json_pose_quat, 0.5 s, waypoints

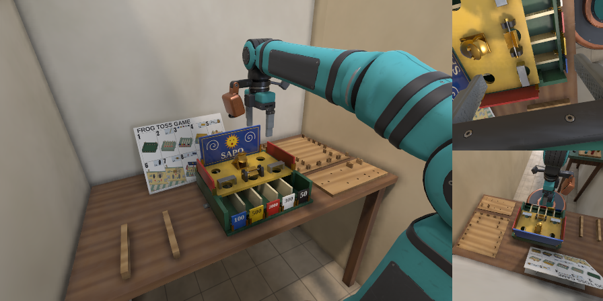R 493 -40 1113, 0 0 -100, -100 2 0, 110. Base. Camera -72 333 1354, 83 -36 -43, -43 -90 -6
{"arm": {"position": [0.493, -0.040, 1.113], "rotation": [0.001, -0.700, 0.714, 0.001], "gripper": 0.110}, "base": [0.000, 0.000, 0.000]}

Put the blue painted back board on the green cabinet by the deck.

{"done": true}
